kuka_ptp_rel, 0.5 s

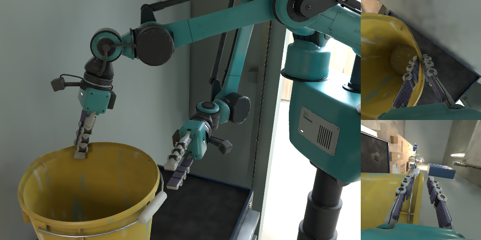R joints -22 65 163 83 28 -169, 678 207 1217, 65 76 -6, 10 -1 99, 36. L joints -12 67 104 -6 71 15, 850 34 1214, 34 3 -94, 4 -100 -2, 9. Torso joints 453. Camera 891 794 1652, -32 -83 -45, -93 36 0

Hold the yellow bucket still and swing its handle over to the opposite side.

R: PTP_REL {A1 0.16, A2 0.58, A3 -1.53, A4 0.58, A5 0.21, A6 0.15}
L: PTP_REL {A1 -0.01, A2 0.04, A3 -0.09, A4 0.07, A5 0.09, A6 0.33}
L: GRIP(0.0)
